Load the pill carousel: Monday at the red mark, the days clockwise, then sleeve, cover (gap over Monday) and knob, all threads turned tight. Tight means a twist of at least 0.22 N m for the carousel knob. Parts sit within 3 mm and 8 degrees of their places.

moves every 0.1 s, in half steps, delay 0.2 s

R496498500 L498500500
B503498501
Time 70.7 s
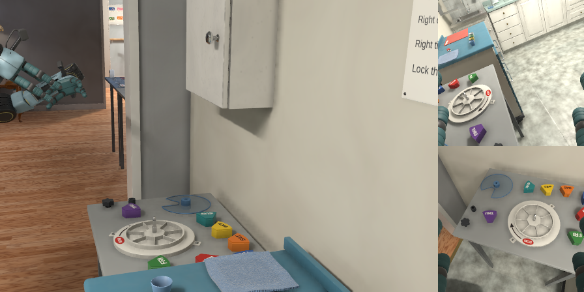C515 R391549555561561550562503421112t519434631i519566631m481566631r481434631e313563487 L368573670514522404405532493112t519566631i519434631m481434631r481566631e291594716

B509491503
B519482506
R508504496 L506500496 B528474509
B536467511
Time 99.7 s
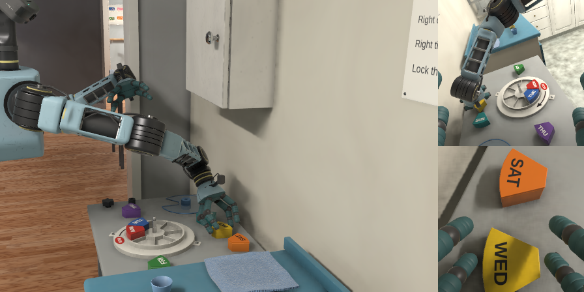C515 R507652587542575449423500436059t519463631i519538631m481537631r481462631e454578552 L425573663525522406407532483112t519566631i519434631m481434631r481566631e344594701

Ri500495500r500504500
R498494500t500503500m500496500r500505500
R498472500t500508499i500488498m500488498r500512498
R496444501500498500500t500500501i500499500m500499500r500501500
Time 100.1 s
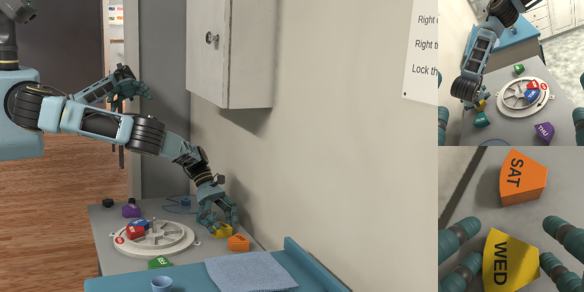C515 R507652587542575449423500436049t519468631i519533631m481533631r481467631e454577552 L425573663525522406407532483112t519566631i519434631m481434631r481566631e344594701

R484414514500480500500t500498500i500501500r500501500
R477396531500458500500
R488410567500434498500
R506436598500418500500
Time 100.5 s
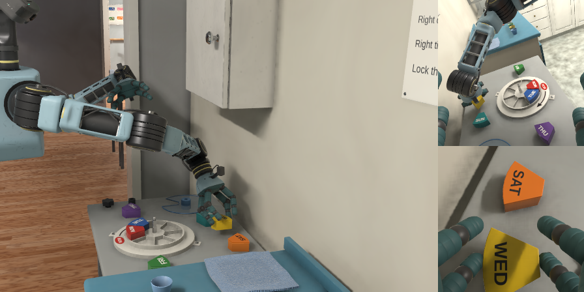C515 R505640590548575455432500427046t519468631i519531631m481533631r481467631e456572547 L425573663525522406407532483112t519566631i519434631m481434631r481566631e344594701

R503464607500410500500
R480482596500408500500m500498500
R431492557500416498500
R385496512500428498500r500502499
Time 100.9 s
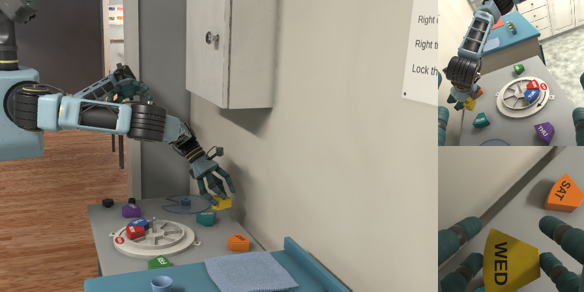C515 R506634604562575477466499406047t519468631i519531631m481533631r481467631e457567545 L425573664525522406407532483112t519566631i519434631m481434631r481566631e344594701

R352498473502446500500r500503499e493486418
R339500451502460500500
R337504440500472502500m500497500
R342510435500478502500
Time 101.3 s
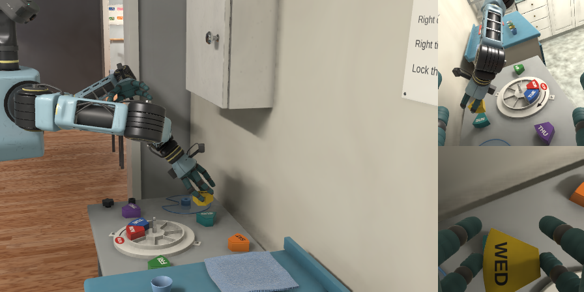C515 R487633604567574499499500400047t519468631i519531631m481533631r481468631e456565533 L425572663525522406407532483112t519566631i519434631m481434631r481566631e344594701

R353518439500484502500
R373524443r500503500
R411532459
R449538477500498502500e499518506
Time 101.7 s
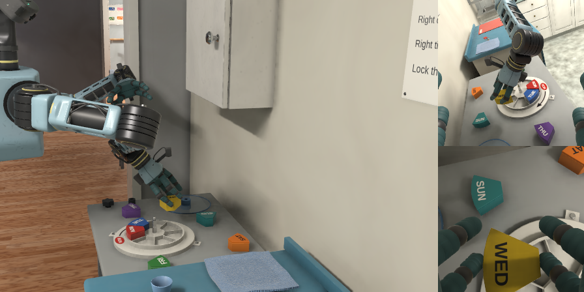C515 R464635595566575507510500400047t519468631i519531631m481533631r481468631e454567525 L425573663525522406407532483112t519566631i519434631m481434631r481566631e344594701

R477530489m500496499
Rr500503500
hold
R496502497
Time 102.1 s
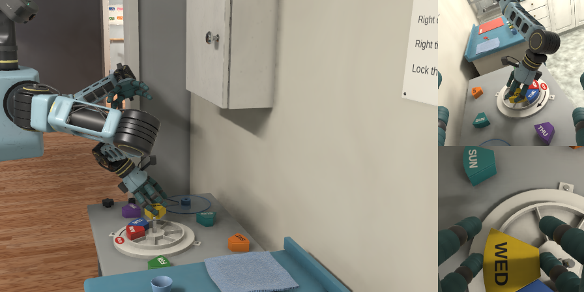C515 R458640593566575507511500401047t519468631i519531631m481532631r481467631e454569526 L425573663525522406407532483112t519566631i519434631m481434631r481566631e344594701

hold
Rr500504500
Rm500497500
R498504500
R498518498
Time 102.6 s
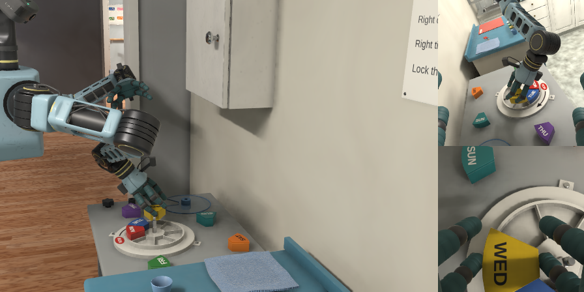C515 R458640592566575507511500401047t519468631i519531631m481532631r481467631e454569526 L425573663525522406407532483112t519566631i519434631m481434631r481566631e344594701

R498532498498502500500r500504500
R498538498
R498536500
R498532498r500504499
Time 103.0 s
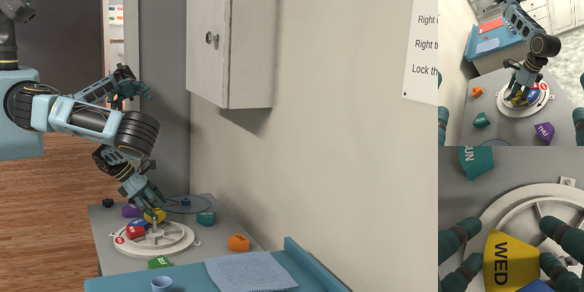C515 R458644592566575506510499401047t519468631i519531631m481532631r481468632e454571527 L425573663525522406407532483112t519566631i519434631m481434631r481566631e344594701

R498528498m500496499
R498520498
Rr500504499
Rm500495500
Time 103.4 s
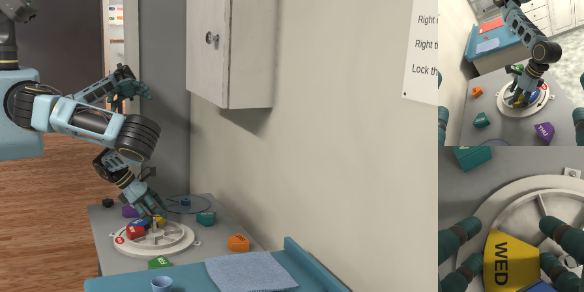C515 R458649592566575506510499400047t519468631i519531631m481532631r481468631e454574528 L425573663525522406407532483112t519566631i519434631m481434631r481566631e344594701

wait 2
Rt500495500i500506500m500501500r500498500
R500500500500498500500m500502500r500497500
Rm500503500r500497500
Rm500503500r500497500
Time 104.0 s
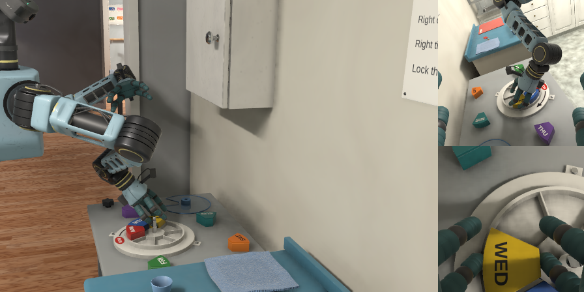C515 R458650592566575506510499401054t519465631i519535631m481533631r481467631e454574529 L425573663525522406407532483112t519566631i519434631m481434631r481566631e344594701

Rm500503500r500497500
hold
hold
R498476498m500501500 L500522484504496501500t500488500i500512500m500512500r500488500
R502450498 L503548468508492501500
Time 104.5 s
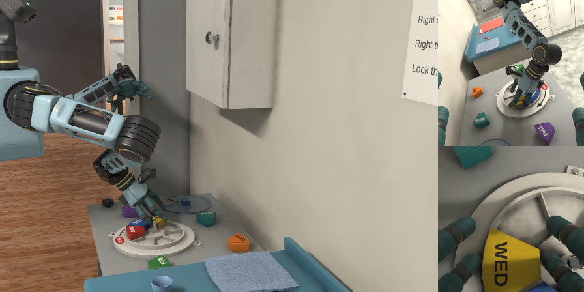C515 R458650592566575506511499401057t519463631i519537631m481536631r481463631e454574528 L425573663525522406407532483112t519566631i519434631m481434631r481566631e344594701

R523422497500496498500 L506584446516484504500t500489500i500511500m500511500r500489500
R551408495500490498500 L508606430521478507500t500489500i500511500m500511500r500489500
R589410488501478496500 L507620422525472510500t500489500i500511500m500511500r500489500
R615420474501462494500 L507620422526468514500t500489500i500511500m500511500r500489500
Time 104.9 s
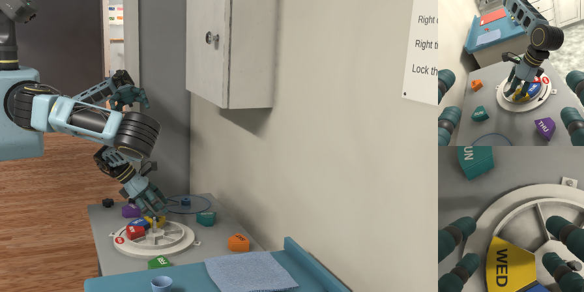C515 R461640592566575508512499401057t519463631i519537631m481537631r481463631e453569524 L427583657530529409407531479087t519551631i519448631m481448631r481552631e340598700

R619430442503444490500 L507618424526466518500t500498500i500503500m500503500r500497500
R606436410506428489500 L507612424523466521500t500489499i500517499m500517499r500483499
R572440379508418487500 L506610426521466525500t500498500i500504500m500504500r500496500
R542442363510416485500 L506606428518466527500t500487499i500519498m500519498r500481498
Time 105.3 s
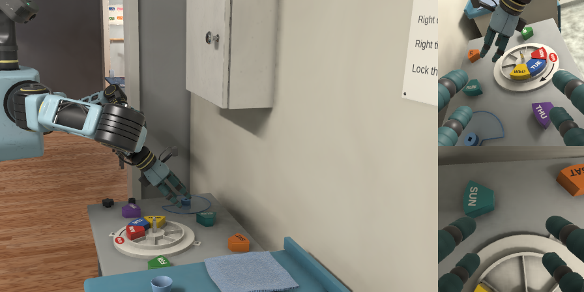C515 R479629586563574524537499407057t519463631i519537631m481537631r481463631e442562501 L429602646542544420409526467066t519541631i519459632m481459632r481541632e333602698

R525444366512424486500e316486389 L507600434514466528500t500503500i500496500m500496500r500504500
R521446378512438486500 L506592440510468528500
R528448391512450488500 L508590445508470527500
R533452408510462487500 L511602439506470529500
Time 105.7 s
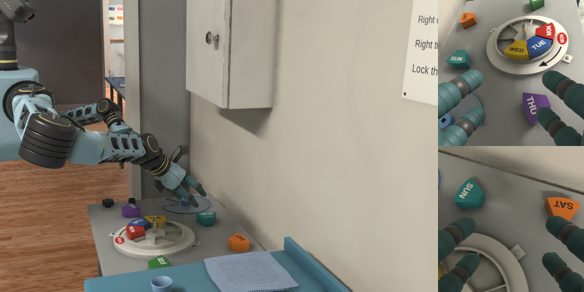C515 R483622567549570552572501430058t519463631i519537631m481537631r481463631e412562480 L430619635547557432413517453057t519538631i519464631m481464631r481536631e333605696

R535458426507470491500 L510612431504468531500
R523470453 L508602430500472526500
L507582438499480520500
R501492492502496498500 L504552460498488512500
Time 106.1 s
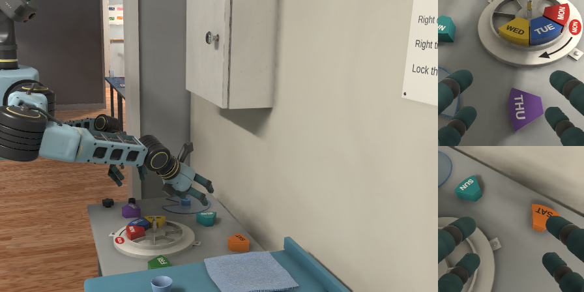C515 R489615554543565563583500444058t519463631i519537631m481537631r481463631e404560477 L432635625548565441420504440064t519540631i519460631m481460631r481540631e337610689

L499528480
hold
hold
hold
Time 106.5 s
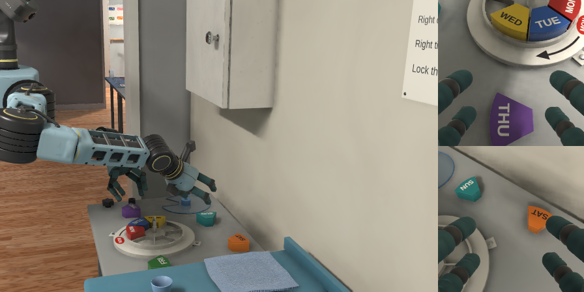C515 R489615553542564564584500445058t519463631i519537631m481537631r481463631e404560477 L433642620547567443423500436064t519540631i519460631m481460631r481540631e338613685

hold
hold
hold
R495498503 L496498501
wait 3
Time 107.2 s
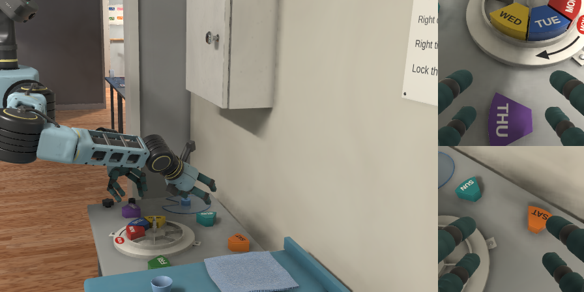C515 R489615553542564564584500445058t519463631i519537631m481537631r481463631e404560477 L433642620547567443423500436064t519540631i519460631m481460631r481540631e338613685

hold
L498522502
L498542502502500500500
L498556502
L498554502
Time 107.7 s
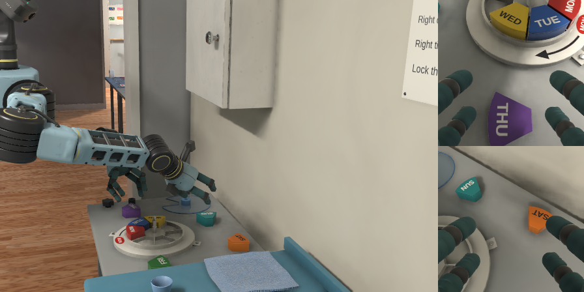C515 R489615553542564564584500445058t519463631i519537631m481537631r481463631e404560477 L433643620547568443423500436064t519540631i519460631m481460631r481540631e338614684

L498538502
hold
L496508501
hold
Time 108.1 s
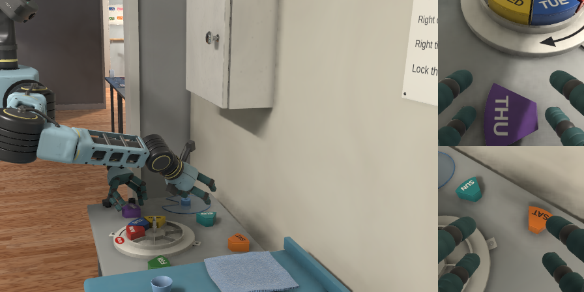C515 R489615553542564564584500445058t519463631i519537631m481537631r481463631e404560477 L433651621547568444423500436064t519540631i519460631m481460631r481540631e337615683

hold
hold
Lt500495500i500504500m500504500r500496500
L498500502500502498500
Lt500495500i500505500m500505500r500495500
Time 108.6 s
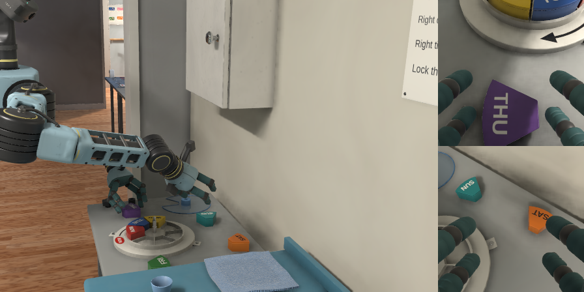C515 R489615553542564564584500445058t519463631i519537631m481537631r481463631e404560477 L433652621547568444423500436062t519539631i519460631m481460631r481540631e337615683

L498500502500500500500t500495500i500505500m500505500r500495500
L498498500500500500500t500499500i500501500m500501500r500499500
L498494500t500494499i500509499m500509499r500491499
L498472500t500499500i500503500m500503500r500497500
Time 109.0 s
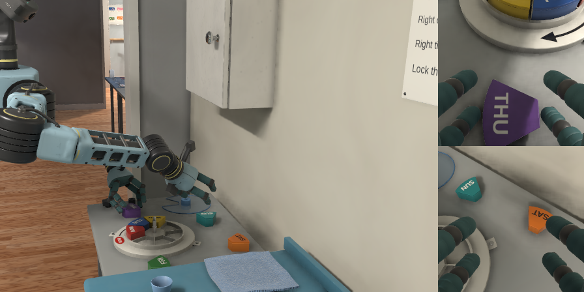C515 R489615553542564564584500445058t519463631i519537631m481537631r481463631e404560477 L433652621547568444423500436052t519533631i519465631m481465631r481535631e337615683

L500446498t500494500i500508499m500508499r500492499
L512412488500498500500t500501500i500499500m500501500r500499500
L529390470500496500500
L557396443500494500500t500503500
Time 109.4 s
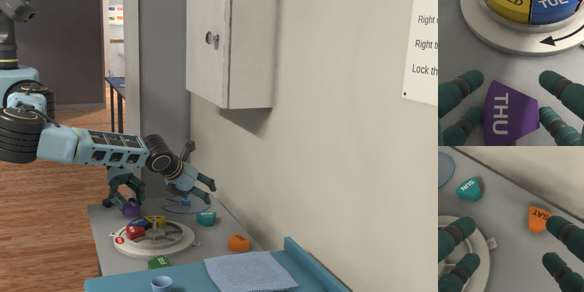C515 R489615553542564564584500445058t519463631i519537631m481537631r481463631e404560477 L433647620547568444423500436042t519529631i519471631m481468631r481532631e338614684

R498498500 L582416419500492500500e614492450
L601446401500490500500
L611468390500490498500m500502499r500498499
L613486385498490498500
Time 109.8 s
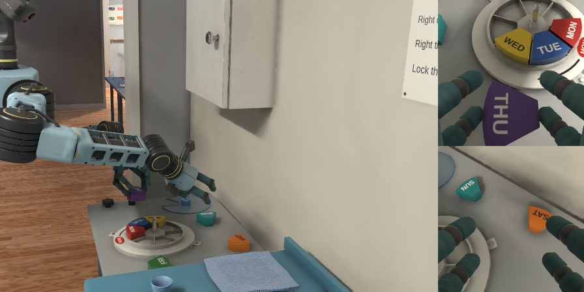C515 R489615553542564564584500445058t519463631i519537631m481537631r481463631e404560477 L442632612549568445425500434047t519532631i519469631m481467631r481533631e354613678

L611500387498492498500
L595524402500492498500
L574546424
L543556452m500503500
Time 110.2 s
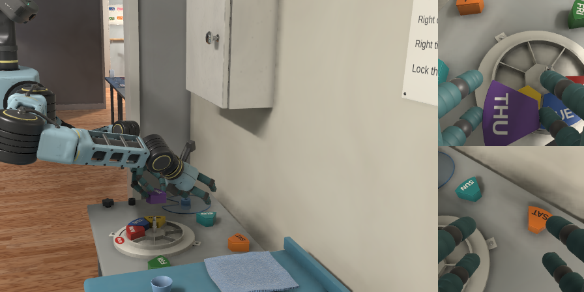C515 R489615553542564564584500445058t519463631i519537631m481537631r481463631e404561477 L462631593551568447429500430047t519532631i519469631m481467631r481533631e370609661

L521552477r500497500
L505536493
hold
hold
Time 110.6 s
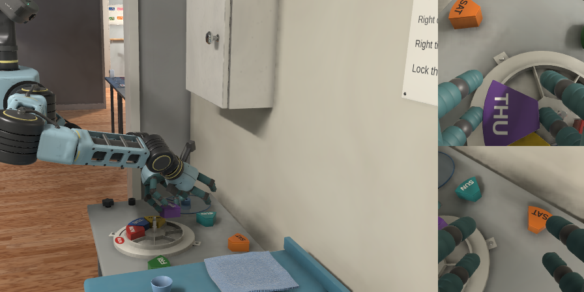C515 R489615553542564564584500445058t519463631i519537631m481537631r481463631e404560477 L468639587552568449430500429047t519532631i519469631m481467631r481533631e373609654

Lm500503500r500497500
hold
hold
Lm500504500
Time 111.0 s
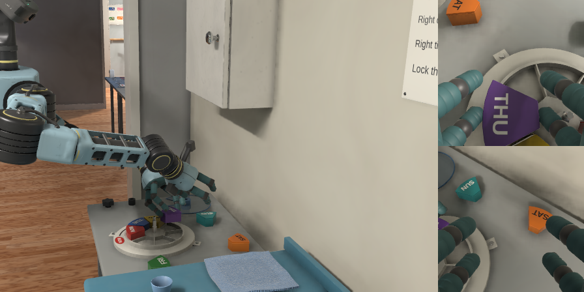C515 R489615553542564564584500445058t519463631i519537631m481537631r481463631e404561477 L468640587552568449430501429047t519532631i519469631m481467631r481533631e373609654

L496502501
L496516501500498500500r500496500
L496530501
L496538501
L496536501
L496530501
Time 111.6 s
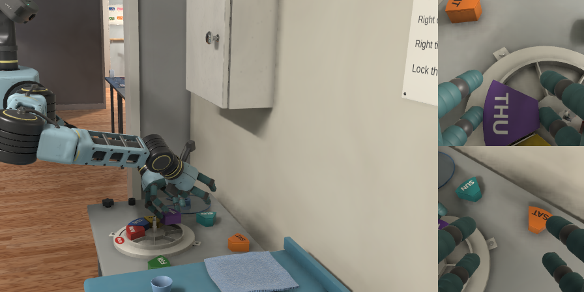C515 R489615553542564564584500445058t519463631i519537631m481537631r481463631e404561477 L468643587553568449430500428047t519532631i519469631m481468631r481532631e372610653

L496526501
L496518501
Lm500504499
Lr500496499
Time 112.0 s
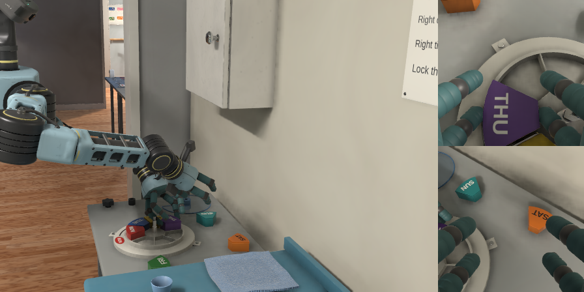C515 R489615553542564564584500445058t519463631i519537631m481537631r481463631e404561477 L468648587553568449430500428047t519532631i519469631m481468631r481532631e371611652

L498500500
Lr500495499
hold
Lt500505500i500494500m500499500r500501500
Lm500498500r500502500
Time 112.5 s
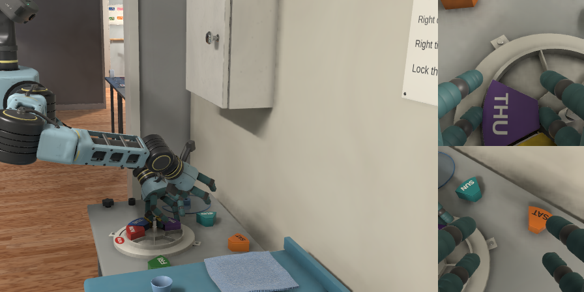C515 R489615553542564564584500445058t519463631i519537631m481537631r481463631e404561477 L468649587553568449430500428047t519532631i519469631m481468631r481532631e371611652

L498498502498500502500t500504500m500497500r500503500
Lm500497500r500503500
Lm500497500r500503500
hold
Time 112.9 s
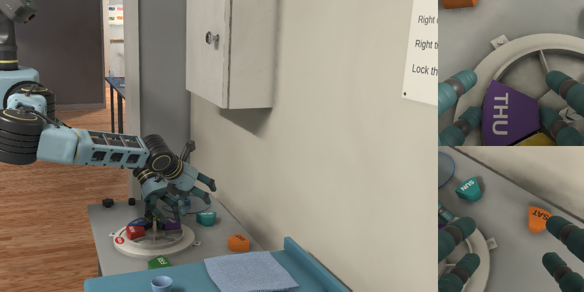C515 R489615553542564564584500445058t519463631i519537631m481537631r481463631e404561477 L468649587552568449430499428057t519537631i519463631m481465631r481535631e371611652

Lr500502500
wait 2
R498504500498514500500t500497500i500503500m500503500r500497500 L498474500e507492509
R500510500498530500500e504468503 L495450503e508490515
R500516500498548502500e506460503 L485432520500498498500e499492532
R497518504498558502500 L472426538500496498500
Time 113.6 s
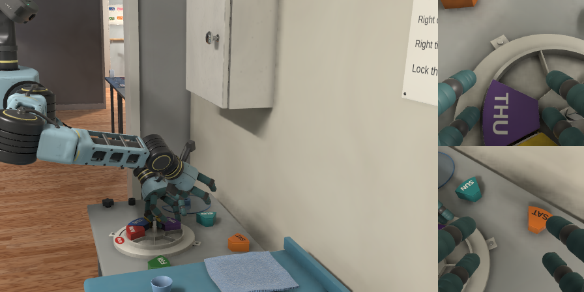C515 R489615553544565562582500443060t519462631i519538631m481538631r481462631e404559477 L468647587552568449430499428057t519537631i519463631m481463631r481537631e372610653

R497518506500566502500 L457430563500494500500
R499518506500578500500 L439448590500492500500
R506516503500590500500 L423464616500488500500
R508514501500598498500 L412478633500486498500
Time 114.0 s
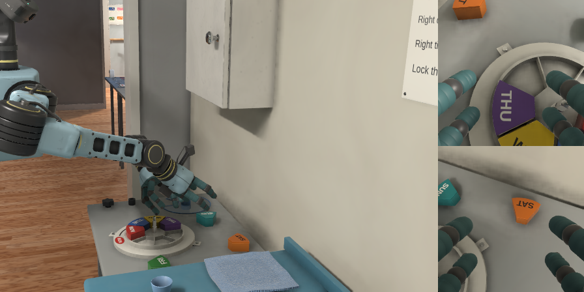C515 R489619553558567546561500421063t519460631i519540631m481540631r481460631e405558478 L464636593554568450432500427058t519537631i519463631m481463631r481537631e368611662

R508514499500600498500 L407484642498484498500
R503516496500600498500 L405486644498482498500e383506598
R499518492500600500500 L405486644498480500500
R492522489500600502500 L403486644500480500500
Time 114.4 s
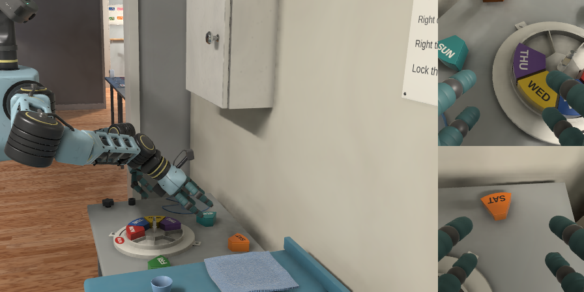C515 R491623552572569512516501401063t519460631i519540631m481540631r481460631e418563482 L451632613558567454438500422058t519537631i519463631m481463631r481537631e352614677

R484526484499600504500 L403486642500480500500
R473530476499600506500 L403488644500478498500
R460536466501598506500 L405486644500478498500
R440542451503598508500 L405486644500478498500
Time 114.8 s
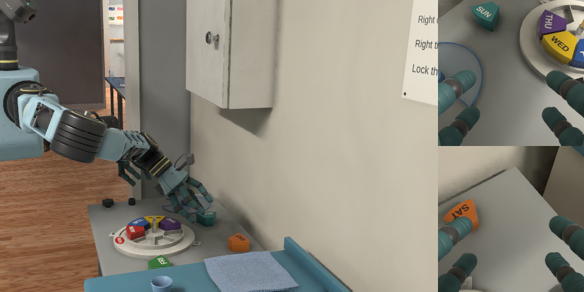C515 R490627549566570472459502409063t519460631i519540631m481540631r481460631e436563495 L435630638564566461448500414058t519537631i519463631m481463631r481537631e332611690

R422548436505590509500 L405486642500478498500e362400561
R404554422505576509500 L405486642500478498500
R401556417505556509500 L405486642500480498500
R412550425503536507500 L405486642500482498500
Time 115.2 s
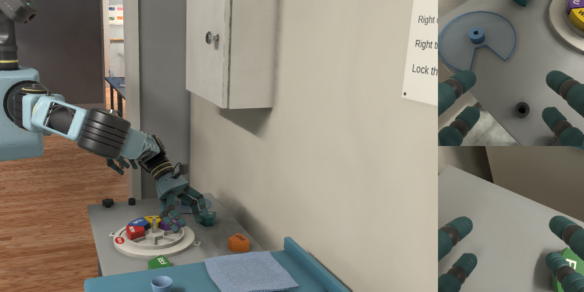C515 R479635540543573447421502438063t519460631i519540631m481540631r481460631e441565500 L421628661569565469459500409058t519537631i519463631m481463631r481537631e310598699

R434540442 L405486640500484498500
R458524466502510502500 L410484637500486500500
L419484630502486498500e472308498
Re500496500 L435484616502486498500e478370485
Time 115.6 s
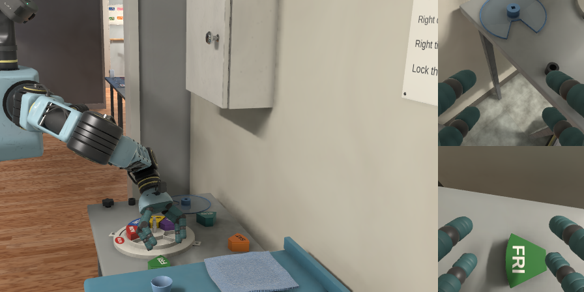C515 R468641531533575443413501451063t519460631i519540631m481540631r481460631e436566495 L408627680572564474466499406058t519537631i519463631m481463631r481537631e295567705

L451488592502486498500e475432480
L468490558
L480496527
hold
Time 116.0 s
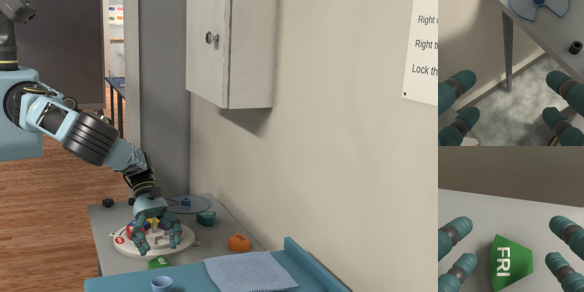C515 R467642530532575443412501452063t519460631i519540631m481540631r481460631e436565495 L399625696574564479472500404058t519537631i519463631m481463631r481537631e291551703

hold
hold
hold
hold
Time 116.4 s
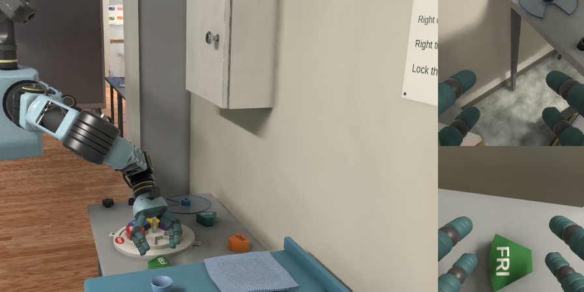C515 R467642530532575443412501452063t519460631i519540631m481540631r481460631e436565495 L397625699574564480473500404058t519537631i519463631m481463631r481537631e291550703

hold
R501500496 L498498498
L499498496
hold
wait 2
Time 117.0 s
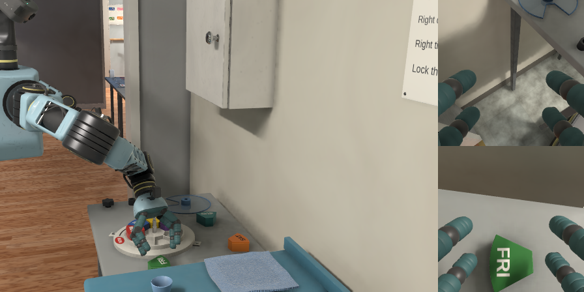C515 R467642529532575443412501452063t519460631i519540631m481540631r481460631e436565495 L397624698574564480473500404058t519537631i519463631m481463631r481537631e291550703

hold
R498524500
R498546500
R498560500498500502500
R500556500
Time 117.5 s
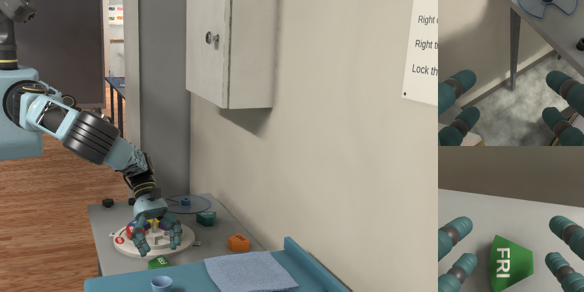C515 R467645529532575442412500452063t519460631i519540631m481540631r481460631e437566496 L397624698574564480473500404058t519537631i519463631m481463631r481537631e291550703

R498538500
R498520500
hold
R498502498
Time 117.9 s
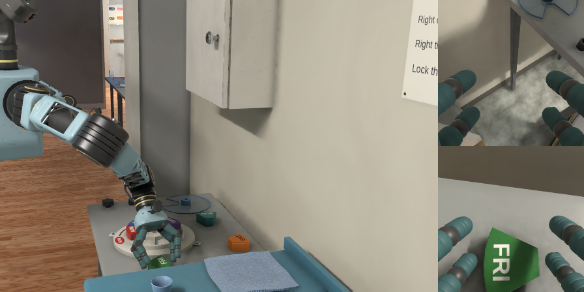C515 R467652529531575442412499452063t519460631i519540631m481540631r481460631e439568499 L397624698574564480473500404058t519537631i519463631m481463631r481537631e291550703

hold
hold
Rt500505500i500495500m500495500r500505500
hold
Rt500505500i500495500m500495500r500505500
